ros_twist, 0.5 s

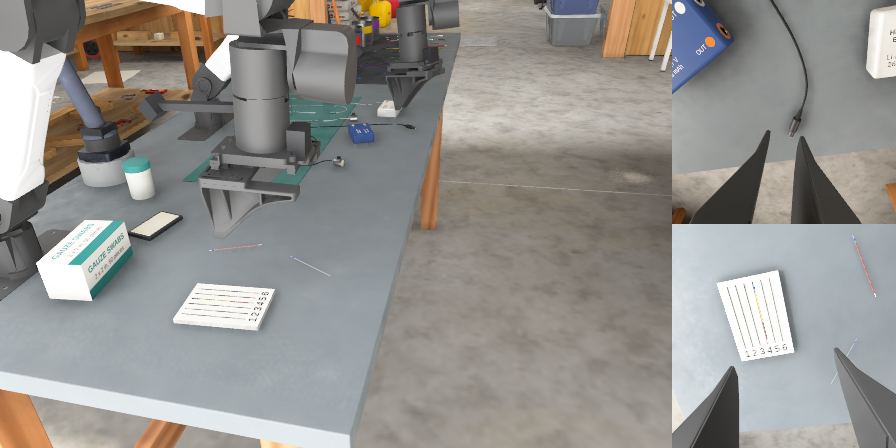R 399 -298 115, -7 0 -100, -8 100 0, 75. L 506 333 57, 12 -8 -99, 42 91 -2, 22. Camera 666 -791 403, -24 84 -49, 97 25 -5

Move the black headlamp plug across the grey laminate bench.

right_twist: {linear: {x: 0.000, y: 0.000, z: 0.000}, angular: {x: 0.00, y: 0.00, z: 0.00}}
right_gripper: {position: 0.075}
left_twist: {linear: {x: 0.042, y: 0.012, z: -0.021}, angular: {x: 0.00, y: -0.07, z: -0.18}}
left_gripper: {position: 0.022}
